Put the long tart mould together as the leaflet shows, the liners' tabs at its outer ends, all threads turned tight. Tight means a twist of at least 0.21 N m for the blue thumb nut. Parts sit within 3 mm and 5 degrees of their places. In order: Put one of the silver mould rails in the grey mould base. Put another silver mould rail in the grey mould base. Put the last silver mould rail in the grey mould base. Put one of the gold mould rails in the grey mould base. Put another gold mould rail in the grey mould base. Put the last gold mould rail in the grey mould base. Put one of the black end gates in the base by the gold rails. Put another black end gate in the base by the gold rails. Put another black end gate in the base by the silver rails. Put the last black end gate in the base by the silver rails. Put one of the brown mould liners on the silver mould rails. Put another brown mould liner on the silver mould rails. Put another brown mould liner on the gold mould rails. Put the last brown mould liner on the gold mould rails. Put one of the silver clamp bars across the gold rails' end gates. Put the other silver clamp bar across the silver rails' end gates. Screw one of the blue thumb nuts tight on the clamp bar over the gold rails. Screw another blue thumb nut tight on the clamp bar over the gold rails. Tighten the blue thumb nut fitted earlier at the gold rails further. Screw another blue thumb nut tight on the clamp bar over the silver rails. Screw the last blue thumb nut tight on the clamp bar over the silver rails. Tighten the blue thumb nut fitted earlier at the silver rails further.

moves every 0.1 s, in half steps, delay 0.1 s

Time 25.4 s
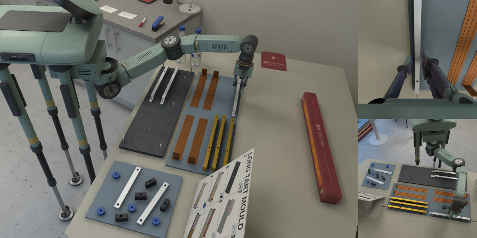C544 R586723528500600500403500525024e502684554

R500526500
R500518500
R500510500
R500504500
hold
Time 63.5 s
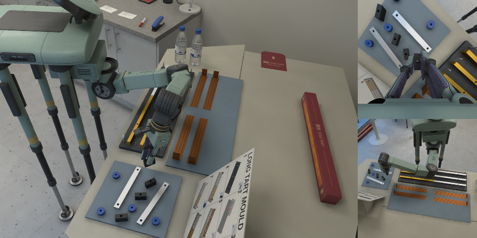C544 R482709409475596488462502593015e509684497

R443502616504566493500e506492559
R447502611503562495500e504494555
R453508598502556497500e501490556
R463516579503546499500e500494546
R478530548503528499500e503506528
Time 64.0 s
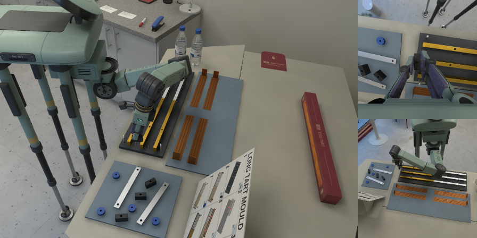C544 R468710437478598503516501599015e511684513

R489540519502512501500
R497528505
hold
R500500500
hold
hold
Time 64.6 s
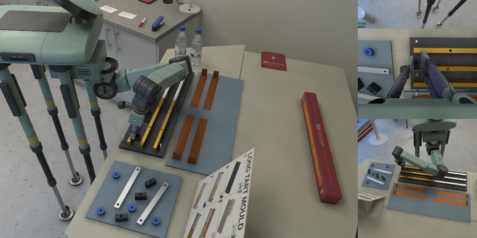C544 R466716441478597505525500597015e512686517

R501504498
R501508498
R500510500
R500510500
R497508501
hold
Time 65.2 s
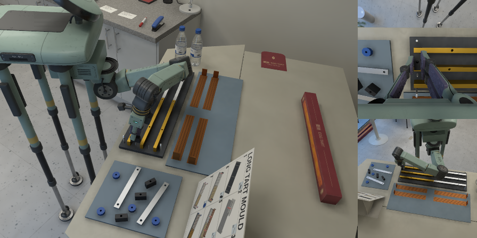C544 R466718441478597505525500597015e512687517

R499502502503500507500
R503502499504500512500
R506504499504500515500e503512502
R506504499504500515500e501504506
R503504499e498492511
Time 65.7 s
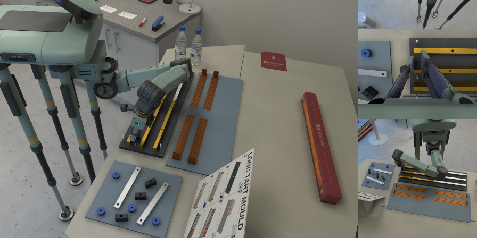C544 R467719441471595508525500597015e513690517

R503506499e496486509
R501506498e497490508
R501508498
R502510501
R502508501
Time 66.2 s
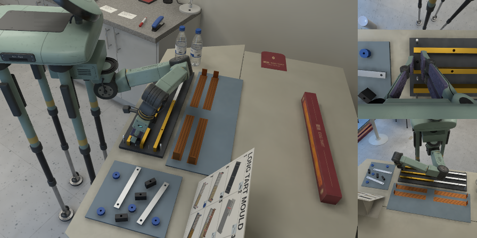C544 R467721441467594508525500597015e512688519

R500508500
R500510500
R500510500
R500508500
R500508500
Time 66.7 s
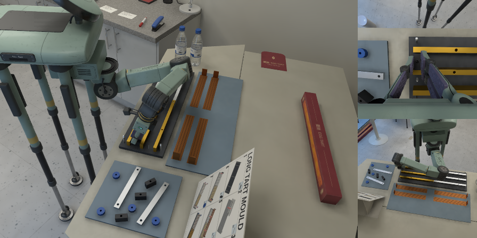C544 R467723441467594509525500597015e513689519

R500508500
R500506500
hold
hold
R500502500500500500511
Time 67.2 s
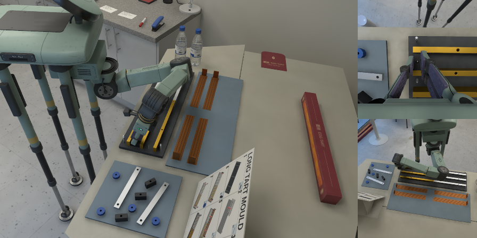C544 R467724441467594508525500597015e513690519

hold
hold
hold
hold
hold
R500480500
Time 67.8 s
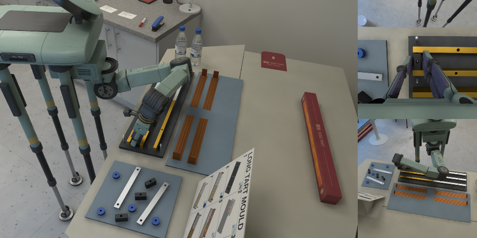C544 R467725441467594508525500597026e513690519

R499458497
R498444477500496500500
R497448454500494500500
R496468427500490500500
R494488402500488500500
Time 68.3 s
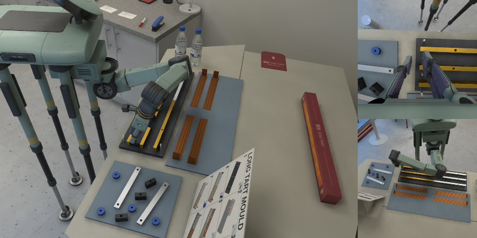C544 R467714434467594507522500598026e511685514

R493498385500486500500e479480406
R493502375499484502500
R495502371498482499500
R495502371498482499500
R494500370498482499500
